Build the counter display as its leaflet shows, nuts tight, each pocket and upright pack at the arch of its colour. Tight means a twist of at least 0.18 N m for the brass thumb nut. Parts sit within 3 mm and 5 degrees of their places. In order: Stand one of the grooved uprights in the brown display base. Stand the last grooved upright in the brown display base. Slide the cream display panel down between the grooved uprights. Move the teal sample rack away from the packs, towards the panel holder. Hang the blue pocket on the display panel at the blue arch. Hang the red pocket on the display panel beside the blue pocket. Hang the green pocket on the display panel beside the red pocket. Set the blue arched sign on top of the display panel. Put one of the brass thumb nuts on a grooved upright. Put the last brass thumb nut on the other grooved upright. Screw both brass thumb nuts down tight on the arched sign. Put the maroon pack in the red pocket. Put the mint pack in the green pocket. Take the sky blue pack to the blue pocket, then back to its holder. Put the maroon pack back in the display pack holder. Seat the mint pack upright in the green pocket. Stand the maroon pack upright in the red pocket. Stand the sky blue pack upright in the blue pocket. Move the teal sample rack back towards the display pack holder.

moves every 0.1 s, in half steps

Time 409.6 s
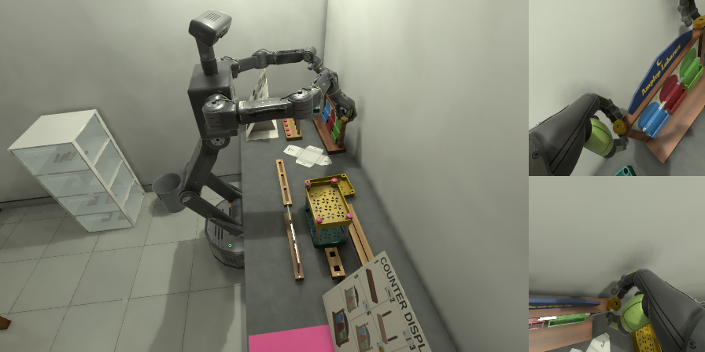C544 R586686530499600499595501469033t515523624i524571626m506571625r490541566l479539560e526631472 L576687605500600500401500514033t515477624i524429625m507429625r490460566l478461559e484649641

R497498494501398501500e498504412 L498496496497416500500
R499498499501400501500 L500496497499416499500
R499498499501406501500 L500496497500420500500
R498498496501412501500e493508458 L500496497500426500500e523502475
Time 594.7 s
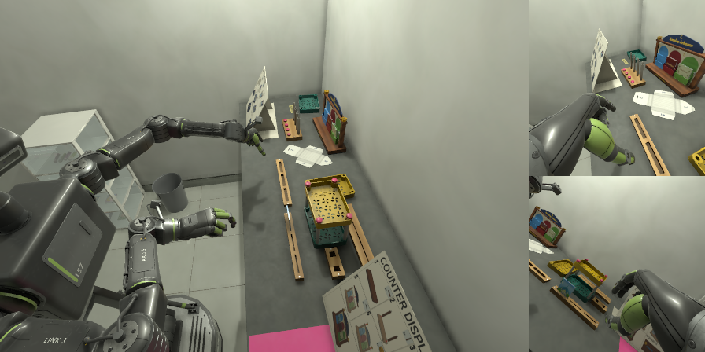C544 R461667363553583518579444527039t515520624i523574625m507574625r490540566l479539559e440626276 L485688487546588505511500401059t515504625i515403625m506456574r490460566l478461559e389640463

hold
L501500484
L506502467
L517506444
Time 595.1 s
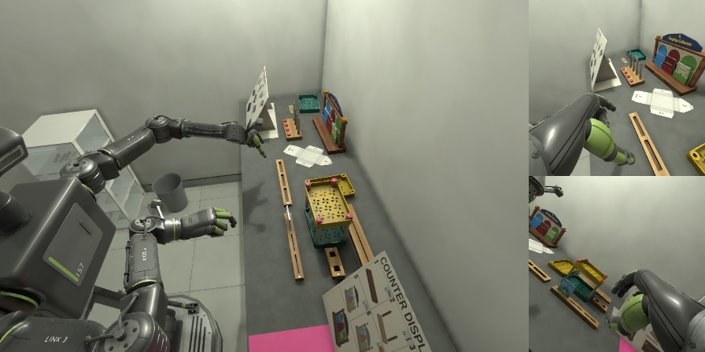C544 R461667363553583518579445527039t515520624i523574625m507574625r490540566l479539559e440626276 L486689484546588505511499401059t515504625i515403625m506456574r490460566l478461559e390641462

L524512426
L528518413
L529518409501502501500
L529518406e549508463
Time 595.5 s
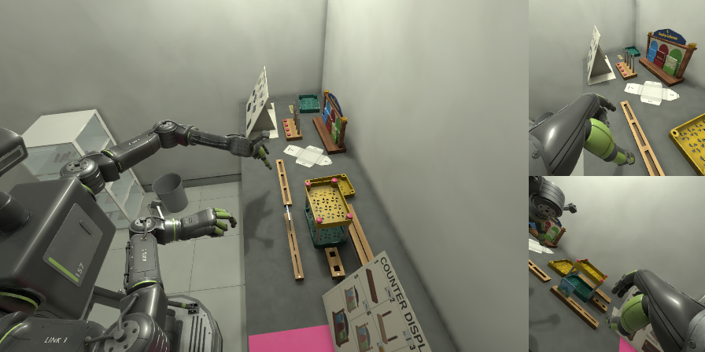C544 R461667363553583518579445527039t515520624i523574625m507574625r490540566l479539559e440626276 L492693466546589505510500401059t515504625i515403625m506456574r490460566l478461559e399644457

L529518406e550506459
L527516407
L527518407
L529518406
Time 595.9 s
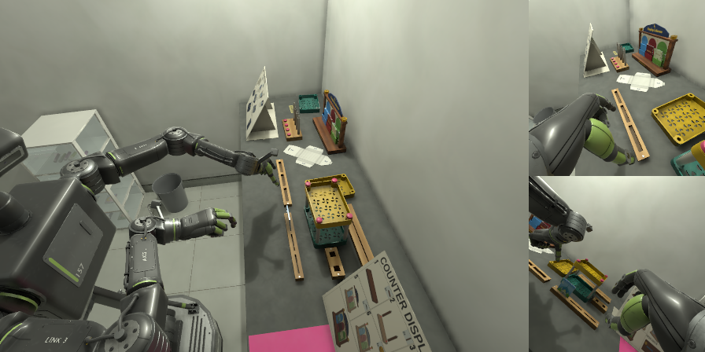C544 R461667363553583518579445527039t515520624i523574625m507574625r490540566l479539559e440626276 L499697446546589505510500401059t515504625i515403625m506456574r490460566l478461559e409646447

L529518406
L529518406501502501500e551510432
L529518406e546508428
L528516413e543510425
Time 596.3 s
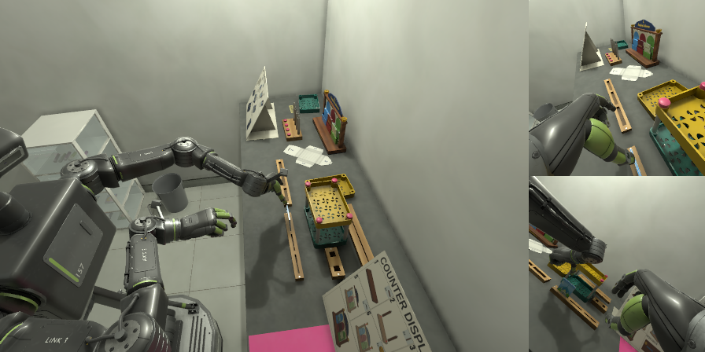C544 R461667363553583518579445527039t515520624i523574625m507574625r490540566l479539559e440626276 L506702426545589505509501400059t515504625i515403625m506456574r490460566l478461559e420649433

L523514420
L515510440
L509506462
L504502482
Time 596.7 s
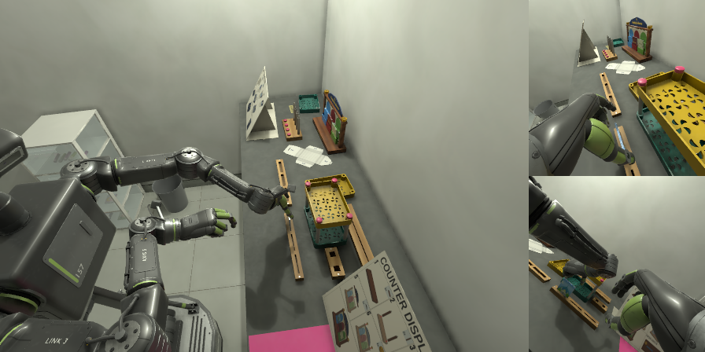C544 R461667363553583518579445527039t515520624i523574625m507574625r490540566l479539559e440626277 L510705413545589505509501400059t515504625i515403625m506456574r490460566l478461559e425651421

hold
hold
hold
hold
L497496500
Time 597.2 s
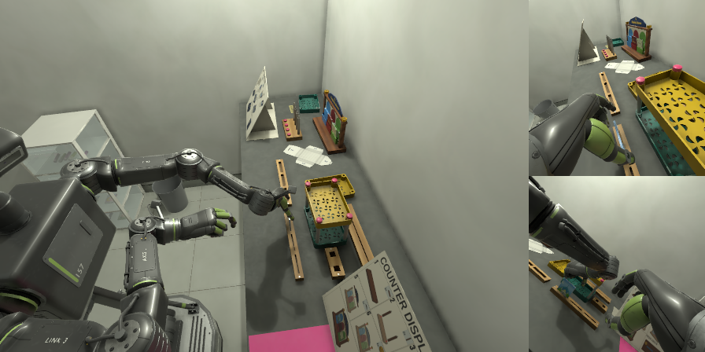C544 R461667363553583518579445527039t515520624i523574625m507574625r490540566l479539559e440626277 L511705412545589505509501400059t515504625i515403625m506456574r490460566l478461559e426651421

L499496501
hold
hold
hold
L491508497501500496500
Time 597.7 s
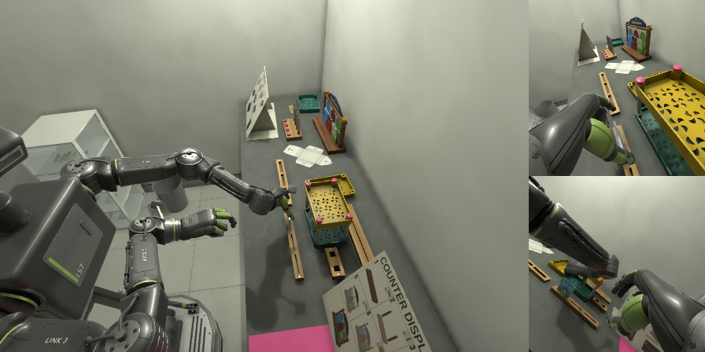C544 R461667363553583518579445527039t515520624i523574625m507574625r490540566l479539559e440626276 L511705412545589505509501400059t515504625i515403625m506456574r490460566l478461559e425651421

L487520499503500491500
L486528500501500490500
L490526499
L494522497500500497500
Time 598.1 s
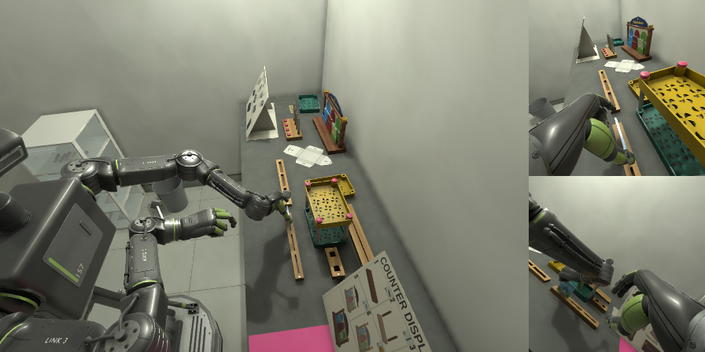C544 R461667363553583518579445527039t515520624i523574625m507574625r490540566l479539559e440626276 L509711412550586505509501400059t515504625i515403625m506456574r490460566l478461559e424655423

L497518497
L497514497
L499508499
hold
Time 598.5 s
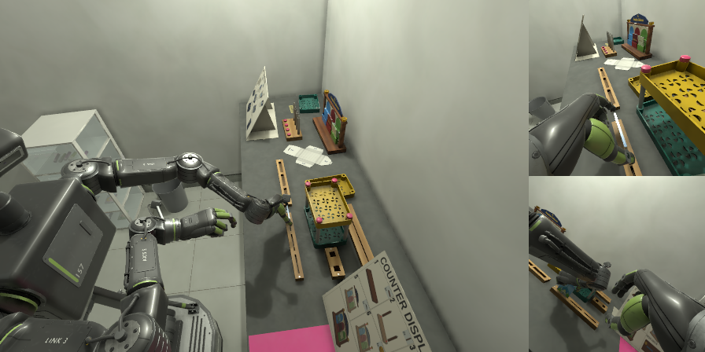C544 R461667363553583518579445527039t515520624i523574625m507574625r490540566l479539559e440626276 L509715412550586505509501400059t515504625i515403625m506456574r490460566l478461559e423657422

hold
hold
L496498499t500489500i500513500
hold
Lt500490500i500512500
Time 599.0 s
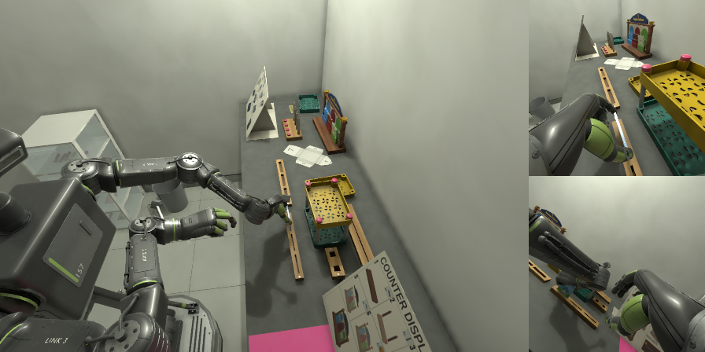C544 R461667363553583518579445527039t515520624i523574625m507574625r490540566l479539559e440626276 L509715412550586505509501400047t515497625i515412625m506456574r490460566l478461559e423657422

Lt500501500i500501500
Lt500497500i501505500m500500499r500500499
L497496497t500494500i501507500m500500497r500500497l501499497
Lt500492500i500508500
Lt500491500m500500497r500500497
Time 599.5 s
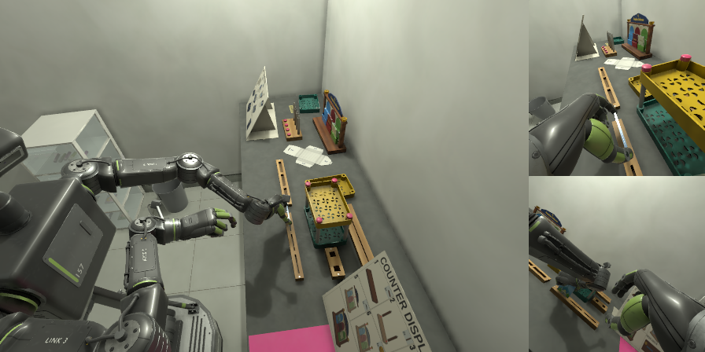C544 R461667363553583518579445527039t515520624i523574625m507574625r490540566l479539559e440626277 L508715412550586505509501400047t515497624i515413625m506456572r490460564l479461557e423657422

Li500508500m500500497r500500497l500500498
L499492499m500500497r500500497l500500498
L499488499m500500497r500500497l500500498
L497480500
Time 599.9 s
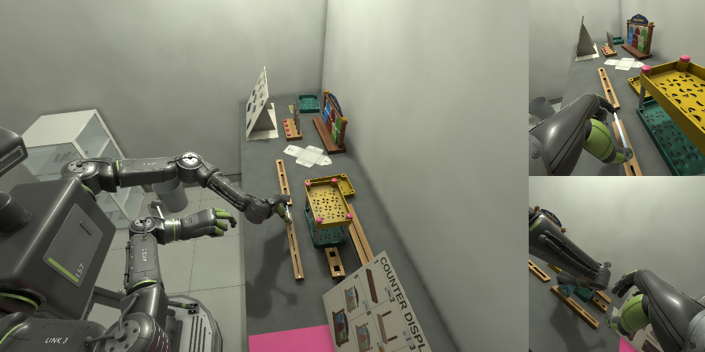C544 R461667363553583518579445527039t515520624i523574625m507574625r490540566l479539559e440626277 L509714412550586505509501400047t515496624i515413625m506456568r490460560l479460554e423657422

L496472499m500500497r500499498l500499498
L496464499e503478506
L497458500
L494452500500504500500m500499498r499499499l500499499
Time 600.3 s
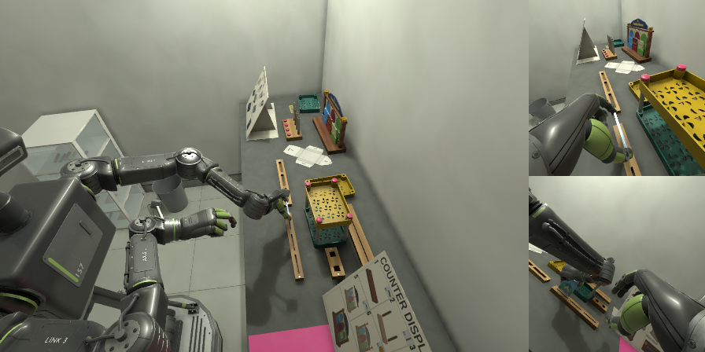C544 R461667363553583518579444527039t515520624i523574625m507574625r490540566l479539559e440626277 L508707412551586505509501400047t515496624i515413625m506456566r490459559l479459553e424652424

L490448499501508501500
L482450502504514504500
L473454505506522506500
L466460507507528507500
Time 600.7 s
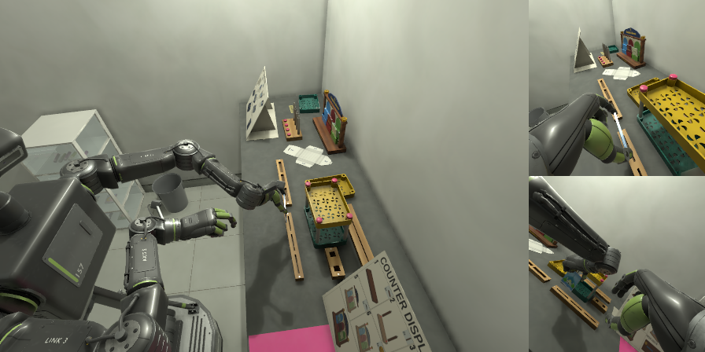C544 R461667363553583518579445527039t515520624i523574625m507574625r490540566l479539559e440626277 L505697413549587502498503400047t515496624i515413625m506455564r490458558l478459552e421648432

L463462507509530508500
L462464505509532508500e471472547
L463464504507532507500e470468546
L463466504506530508500e469474542
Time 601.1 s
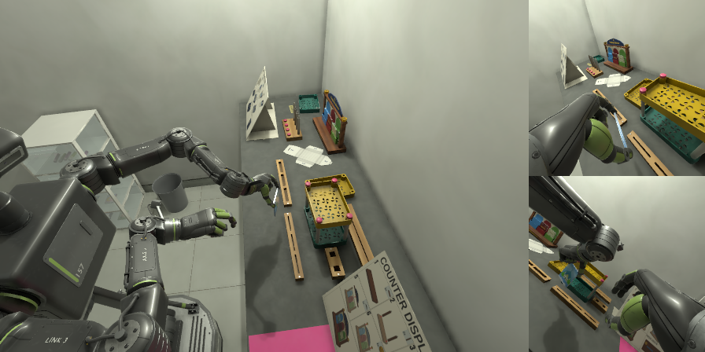C544 R461667363553583518579445527039t515520624i523574625m507574625r490540566l479539559e440626276 L497689414544590496474509404047t515496624i515413625m506455564r490458558l478459552e414642443

L466470504506526508500
L476476502506520506500
L486484500504514504500
L493490499
